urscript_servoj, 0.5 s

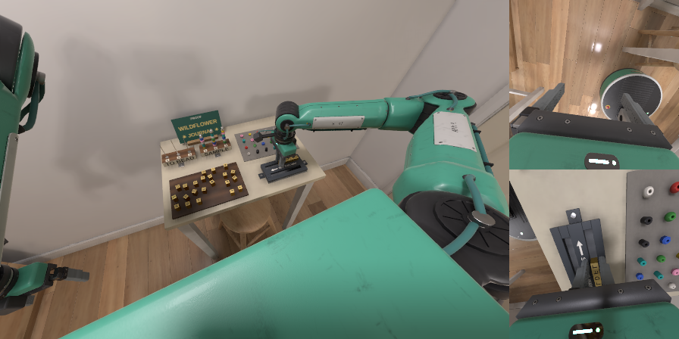R joints 79 64 -92 121 -101 83 -27, 474 -302 36, 0 -1 -100, 100 -8 0, 20. L joints 116 -14 133 135 96 47 67, 344 420 33, 0 0 -100, 0 -100 0, 110. Torso joints 557. Base. Head -24 53. Camera 122 -32 559, 54 -25 -80, -41 -91 0
servoj([1.3806, 1.1117, -1.6077, 2.1151, -1.7575, 1.4483, -0.4759]) # right
rq_move(209) # right
servoj([2.0270, -0.2487, 2.3297, 2.3542, 1.6793, 0.8191, 1.1675]) # left
rq_move(0) # left
set_torso([0.557])
set_base([0.000, 0.000, 0.0000])
set_head([-0.4252, 0.9264])

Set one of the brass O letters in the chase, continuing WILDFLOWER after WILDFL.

servoj([1.4468, 0.9628, -1.5871, 2.1162, -1.6956, 1.5162, -0.3697]) # right
servoj([2.0259, -0.2478, 2.3302, 2.3530, 1.6799, 0.8189, 1.1673]) # left
set_base([0.000, 0.000, 0.0001])
